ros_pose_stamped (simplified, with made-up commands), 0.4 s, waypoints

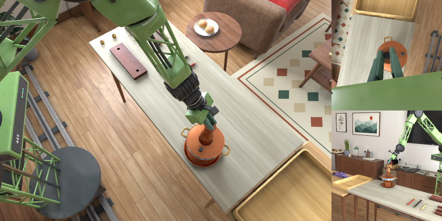R 904 -157 296, 45 -37 -81, -64 -77 0, 16. Camera 676 -482 1109, 7 47 -88, 98 -21 -3
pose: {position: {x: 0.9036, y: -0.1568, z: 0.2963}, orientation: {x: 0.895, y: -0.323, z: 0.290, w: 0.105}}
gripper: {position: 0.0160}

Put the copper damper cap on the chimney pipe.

pose: {position: {x: 0.9028, y: -0.1512, z: 0.2826}, orientation: {x: 0.896, y: -0.320, z: 0.291, w: 0.104}}
gripper: {position: 0.0000}
